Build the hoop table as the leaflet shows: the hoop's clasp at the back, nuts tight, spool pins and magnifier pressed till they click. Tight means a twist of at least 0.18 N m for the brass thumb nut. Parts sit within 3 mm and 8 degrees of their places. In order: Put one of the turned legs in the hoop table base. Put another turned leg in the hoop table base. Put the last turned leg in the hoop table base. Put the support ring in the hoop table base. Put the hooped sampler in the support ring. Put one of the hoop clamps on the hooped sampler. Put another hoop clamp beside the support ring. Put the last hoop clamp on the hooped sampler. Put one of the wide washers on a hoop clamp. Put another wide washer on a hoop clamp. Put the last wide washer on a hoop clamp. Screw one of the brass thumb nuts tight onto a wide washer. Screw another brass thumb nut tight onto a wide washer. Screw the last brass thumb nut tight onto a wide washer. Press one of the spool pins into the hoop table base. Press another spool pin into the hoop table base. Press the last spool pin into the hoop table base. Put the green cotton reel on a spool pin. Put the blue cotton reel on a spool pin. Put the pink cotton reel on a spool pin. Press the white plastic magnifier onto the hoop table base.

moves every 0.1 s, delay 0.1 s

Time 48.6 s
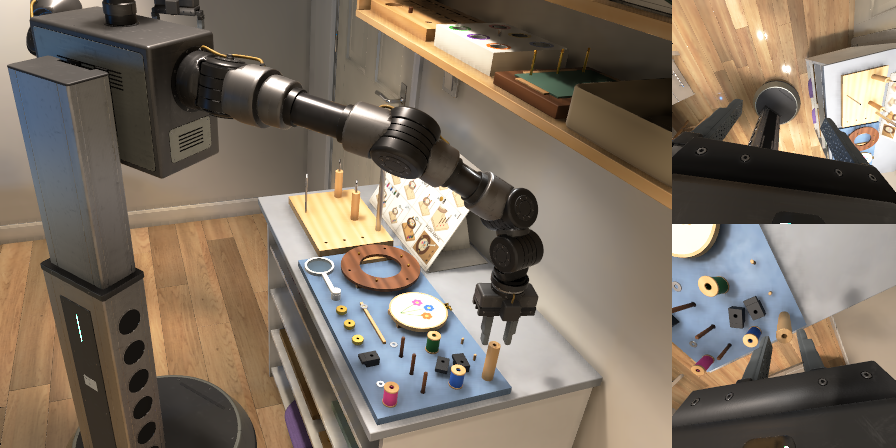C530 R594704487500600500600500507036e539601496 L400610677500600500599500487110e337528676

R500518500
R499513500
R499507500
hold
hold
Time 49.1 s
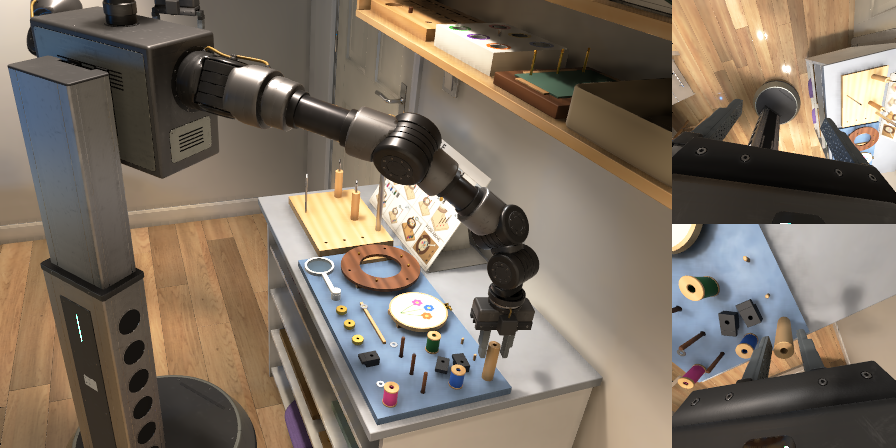C530 R594711487500600500600500507036e540605500 L400610677500600500599500487110e337528676

R500500500500500500464
hold
hold
hold
hold
hold
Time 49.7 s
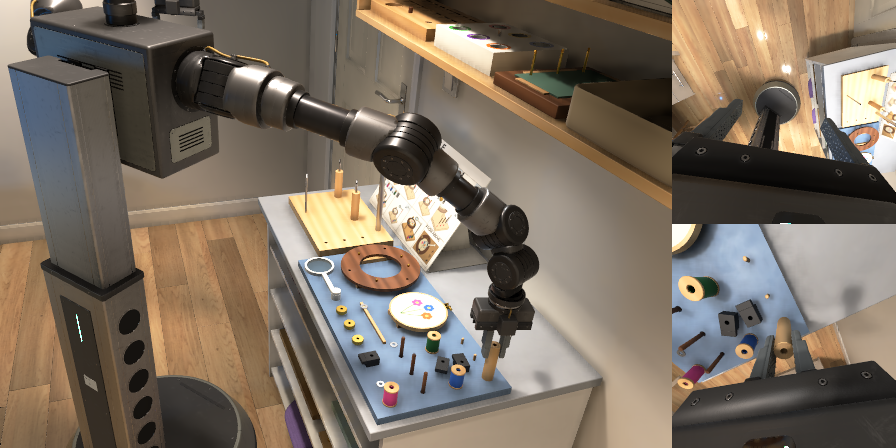C530 R594711487500600500600500507022e540605500 L400610677500600500599500487110e337528676

R500484500
R499469502
R493461510
R486463520
R479473533
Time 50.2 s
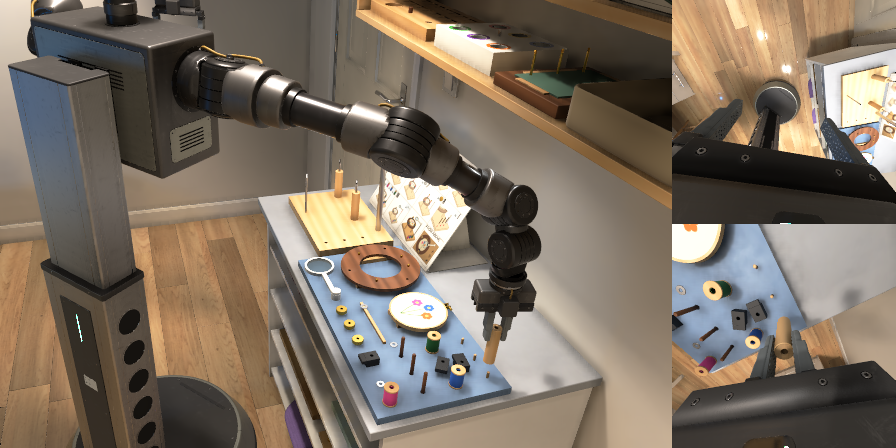C530 R593699489501600500600499507022e538600494 L400610677500600500599500487110e337528676

R474485543500501501500
R472492549
R471493550
R470493550
R470493550
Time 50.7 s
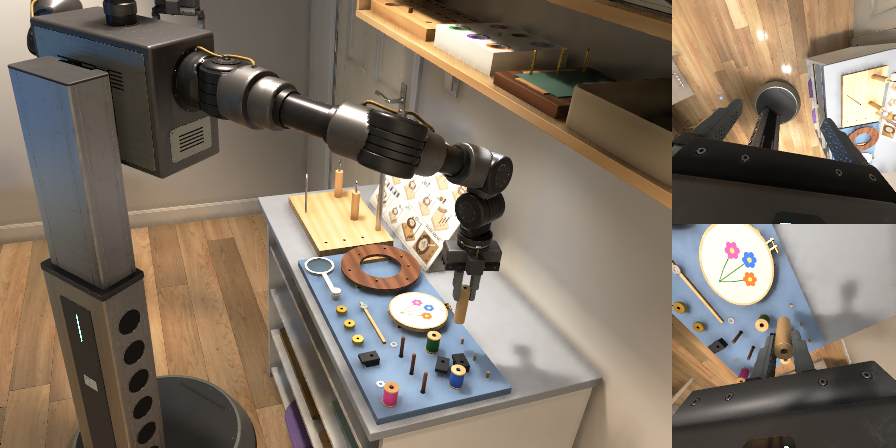C530 R579692512500600500600500506022e532597484 L400610677500600500599500487110e337528676

R470493549501501500500
R470493549
R471493549500501501500
R471493550
R471494549
